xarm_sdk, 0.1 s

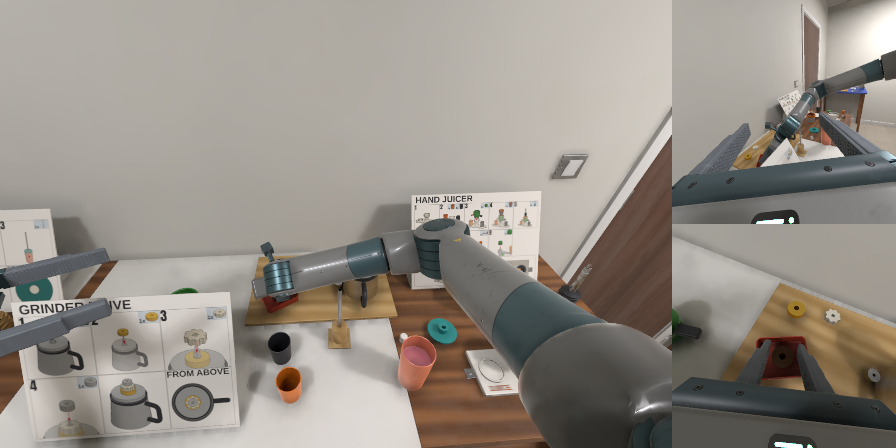R 745 -70 57, 62 0 -79, 0 -100 0, 49. L 540 199 401, 24 -97 -9, -97 -25 7, 128. Base. Camera 138 -29 726, 75 -28 -59, -35 -94 0
right.set_servo_cartesian([745.3, -69.5, 57.3, -180.0, -38.2, 0.1])
right.set_gripper_position(327)
left.set_servo_cartesian([540.5, 199.0, 400.9, 142.5, -83.3, -38.4])
left.set_gripper_position(850)
base.move(0.0, 0.0, 0.0)

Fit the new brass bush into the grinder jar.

right.set_servo_cartesian([778.2, -74.6, 84.1, -180.1, -39.7, 2.2])
right.set_gripper_position(400)
left.set_servo_cartesian([540.4, 198.9, 401.0, 143.2, -83.3, -39.0])
base.move(0.1, 0.2, 0.0)
